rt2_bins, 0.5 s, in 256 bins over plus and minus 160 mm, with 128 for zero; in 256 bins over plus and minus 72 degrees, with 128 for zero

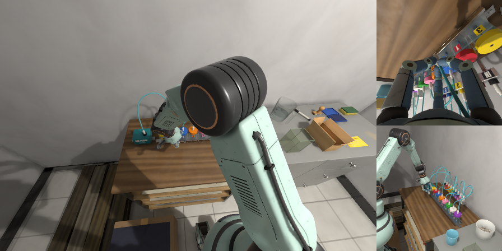R 469 222 927, 31 -19 -93, 95 16 28, 5, tips 0 -15 147, 8 2 143, -9 2 143. Base. Head -6 50. Camera 47 202 1552, 64 -7 -77, -11 -99 0

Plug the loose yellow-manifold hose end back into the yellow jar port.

0 175 194 151 150 98 105 241 128 128 128 128 128 128 128 128 128 128 128 128 128 128
